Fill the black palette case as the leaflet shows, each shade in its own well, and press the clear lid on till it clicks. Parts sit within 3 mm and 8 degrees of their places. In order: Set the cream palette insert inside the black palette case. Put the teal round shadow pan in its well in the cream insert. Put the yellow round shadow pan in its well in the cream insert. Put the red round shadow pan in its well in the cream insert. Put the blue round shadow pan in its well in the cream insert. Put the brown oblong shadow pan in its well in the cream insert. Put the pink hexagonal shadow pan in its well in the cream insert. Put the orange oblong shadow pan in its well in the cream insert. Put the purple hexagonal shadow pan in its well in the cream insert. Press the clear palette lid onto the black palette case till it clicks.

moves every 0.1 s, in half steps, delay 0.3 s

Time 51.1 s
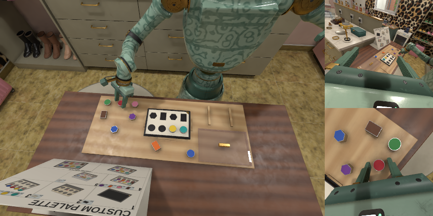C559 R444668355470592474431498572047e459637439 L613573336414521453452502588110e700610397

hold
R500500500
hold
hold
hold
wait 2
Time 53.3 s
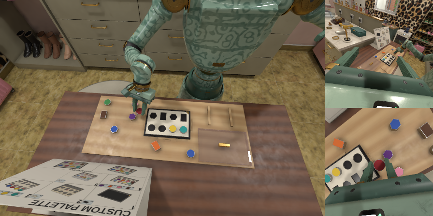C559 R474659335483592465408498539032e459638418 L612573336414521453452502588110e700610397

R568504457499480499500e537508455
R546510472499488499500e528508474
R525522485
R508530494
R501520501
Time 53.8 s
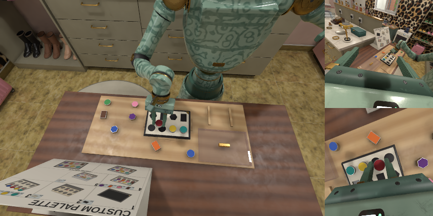C559 R495659321492592462401498517032e470641401 L613573336414521453452502588110e700610397

R500506503
hold
hold
hold
R499500499
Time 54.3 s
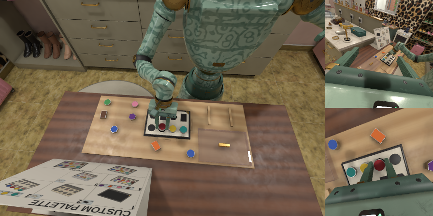C559 R497664320493592461401499515032e472642401 L613573336414521453452502588110e700610397

hold
R499502499
R499504499
R500506500
R501508501
R501508501
R500508500
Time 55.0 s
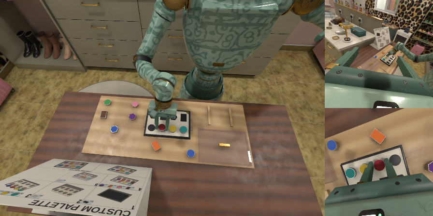C559 R497665320493592461401498515032e472642401 L613573336414521453452502588110e700610397

hold
hold
hold
R499500501500500500510
R499500501500500500505
hold
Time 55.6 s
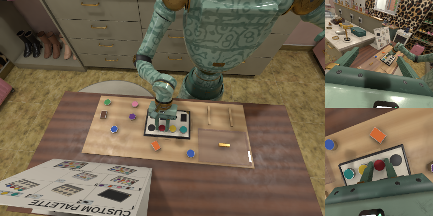C559 R497667320493592461401498515032e472643402 L613573336414521453452502588110e700610397

hold
R501486499
R503462500
R519456483497502500510e520496467
R548472455496504502500e548500444
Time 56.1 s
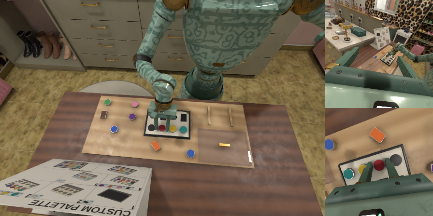C559 R497667320493592462401498515037e472643402 L613573336414521453452502588110e700610397

R569488436497506500500e563498431
R573496432497506500500e566492433
R576498432496504502500
R576498432496504502500
R569498439497504500500
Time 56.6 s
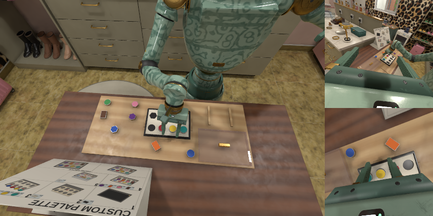C559 R508660309491591460402499519047e480642391 L613573336414521453452502588110e700610397

R553500454496502499500
R533500471
R515500487497500500500
hold
hold
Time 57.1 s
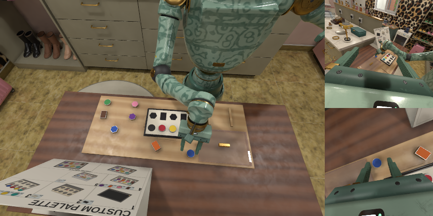C559 R525660293489590458402498522047e496636375 L613573336414521453452502588110e700610397

hold
hold
R500512500
R501528501
R501532501501500501500
R500528500
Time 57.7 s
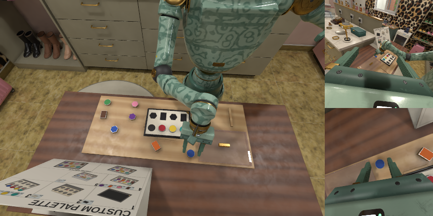C559 R527660292489590457402498522047e497635374 L613573336414521453452502588110e700610397

R500520500
R499518501
R499518501503500500460
R499518501504500501460
R496518502503502503472
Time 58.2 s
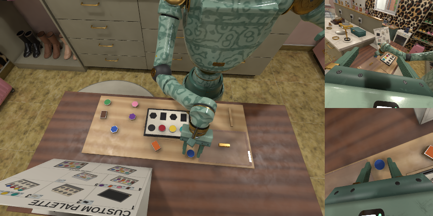C559 R527665292489589457402498522047e496636375 L613573337414521453452502588110e700610397

hold
R496512502503500503500
hold
hold
hold
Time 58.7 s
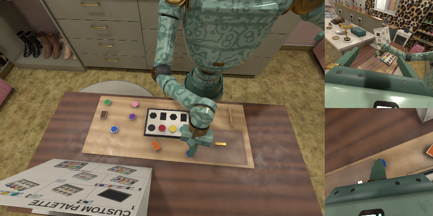C559 R527666292489590457403499522000e496636375 L613573337414521453452502588110e700610397

hold
hold
R496512502501500501540
R496512502501500501540
R496512502503500500540
R497512500503500500513
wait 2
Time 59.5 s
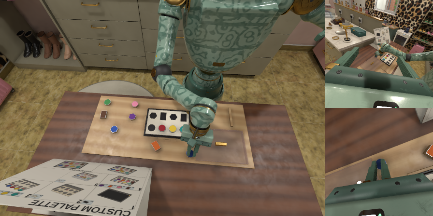C559 R527666292489590457402498522030e496636375 L613573337414521453452502588110e700610397

R501488501
R500468503
R500460500500500500504
R500464500
R500476500
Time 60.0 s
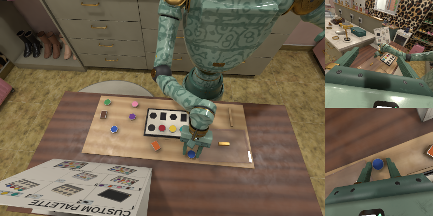C559 R527667292488590458402498522043e496636375 L613573336414521453452502588110e700610397

R500488500
hold
hold
hold
hold
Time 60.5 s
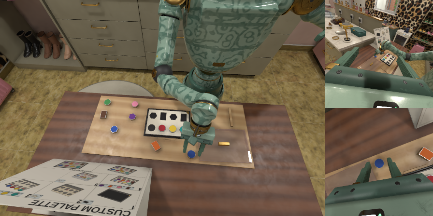C559 R527659292488590458402498522047e497635373 L613573336414521453452502588110e700610397

hold
hold
R500498503
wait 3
R501514499
R503528497
R501534499
R500532500
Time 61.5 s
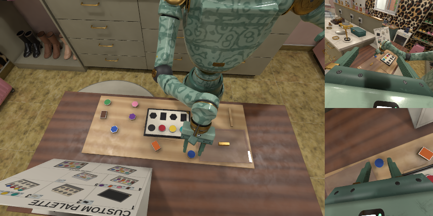C559 R527659292488590458402498522047e498635373 L613573336414521453452502588110e700610397

R500520500497500500500
R500516500
R500516500501500501460
R499516501504500501460
R497516500503500503460
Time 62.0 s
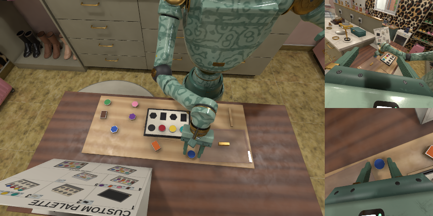C559 R527665292489589457402498522046e497636375 L613573337414521453452502588110e700610397

R492516500503502503488
hold
hold
hold
hold
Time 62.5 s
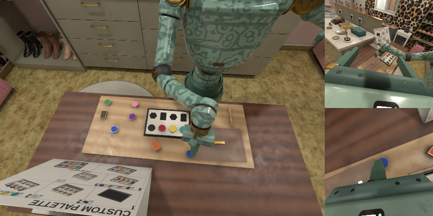C559 R529666292490589456402500522000e497636375 L613573337414521453452502588110e700610397

R490516502502500504540
R490516502502500504540
R499516501504500501529
hold
R506506500
R504486501
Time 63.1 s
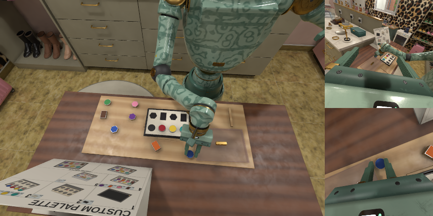C559 R527666292489589456403499523039e496636375 L612573337414521453452502588110e700610397

R503472500501500501505
R501462499
R500472503
R499488501
hold
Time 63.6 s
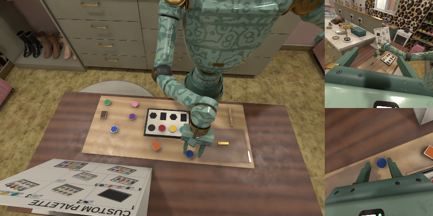C559 R527663292489590458403499522048e497635374 L613573336414521453452502588110e700610397

hold
hold
hold
R494514500500498500500
R490528499
R493534499
